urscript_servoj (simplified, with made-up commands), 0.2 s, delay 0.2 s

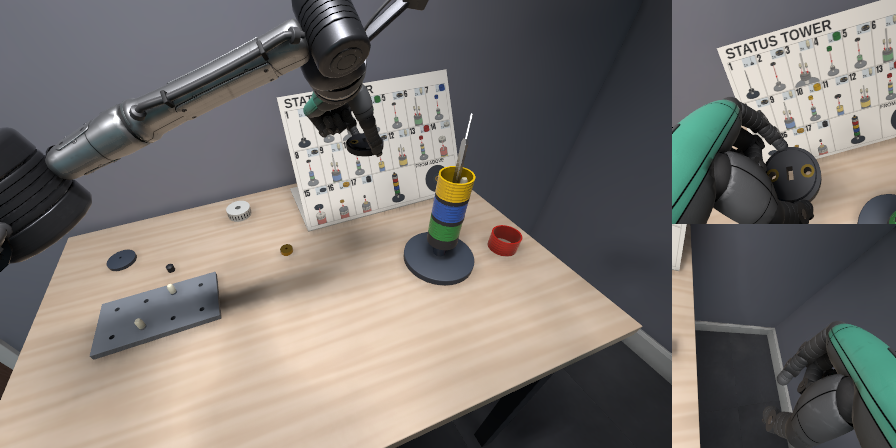R joints 94 54 -64 80 68 -76 23, 654 -324 1021, 0 0 -100, 100 1 0, 12, tips 15 27 124, 15 66 125, 6 43 75, -10 40 66, -21 39 60. L joints 95 39 -69 103 48 -94 104, 613 119 1035, 27 -30 -91, -75 -66 0, 35, tips 16 -11 124, 15 -77 125, 7 -45 64, -10 -42 57, -22 -41 53. Torso joints 202. Base. Head 16 31. Camera 164 25 1257, 72 24 -65, 27 -96 -5
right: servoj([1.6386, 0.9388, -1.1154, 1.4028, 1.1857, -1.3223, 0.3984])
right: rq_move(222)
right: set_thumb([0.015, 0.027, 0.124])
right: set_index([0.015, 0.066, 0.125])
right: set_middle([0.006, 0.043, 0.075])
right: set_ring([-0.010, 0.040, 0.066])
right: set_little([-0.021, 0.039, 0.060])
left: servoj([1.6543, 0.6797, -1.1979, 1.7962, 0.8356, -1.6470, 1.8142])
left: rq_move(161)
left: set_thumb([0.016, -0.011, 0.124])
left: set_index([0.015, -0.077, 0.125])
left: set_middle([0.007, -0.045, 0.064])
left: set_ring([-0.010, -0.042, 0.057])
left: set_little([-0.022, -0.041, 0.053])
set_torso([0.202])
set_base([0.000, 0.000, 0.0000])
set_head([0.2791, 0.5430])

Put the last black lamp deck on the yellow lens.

right: servoj([1.6375, 0.9393, -1.1153, 1.4037, 1.1862, -1.3216, 0.3990])
right: set_thumb([0.015, 0.028, 0.124])
right: set_index([0.015, 0.067, 0.125])
right: set_little([-0.021, 0.040, 0.059])
left: servoj([1.7721, 0.3563, -1.2121, 1.5800, 0.8116, -1.7993, 1.9118])
left: rq_move(201)
left: set_thumb([0.015, -0.019, 0.123])
left: set_index([0.016, -0.070, 0.124])
left: set_ring([-0.011, -0.042, 0.058])
left: set_little([-0.021, -0.041, 0.053])
set_base([0.000, 0.000, 0.0001])
